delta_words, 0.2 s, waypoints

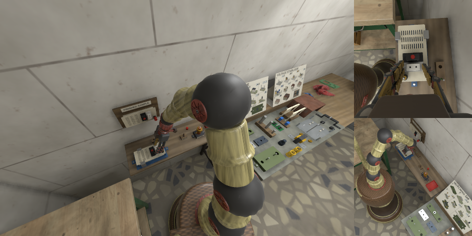R -133 738 366, -32 94 -15, -41 1 91, 55. Camera 1720, 0 76 65, 100 0 0

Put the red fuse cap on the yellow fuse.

R right 0 tipaway 0
